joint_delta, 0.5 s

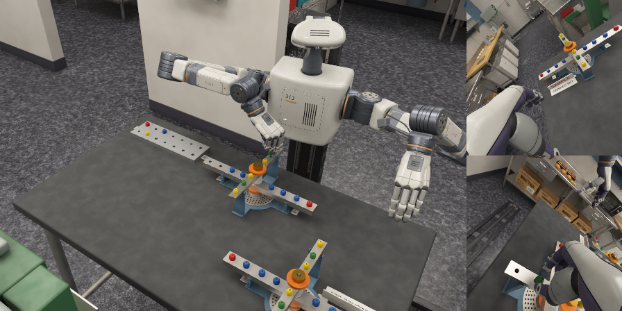R joints 118 42 -94 121 114 -55 2, 395 -21 139, 1 1 -100, 23 97 2, 3, tips 15 33 124, 16 58 125, 6 44 64, -10 42 57, -21 41 52. L joints 96 64 -58 95 78 -95 27, 557 383 212, 0 0 -100, -100 0 0, 96, tips 15 12 123, 21 -106 124, 4 -106 125, -13 -107 122, -28 -104 102. Torso joints 544. Base. Camera 1465 308 971, -73 -32 -61, -41 91 2

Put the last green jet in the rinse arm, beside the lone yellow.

R490496493501485509502497t501508498i501492498m500500501r501499501l501500500 B500500500
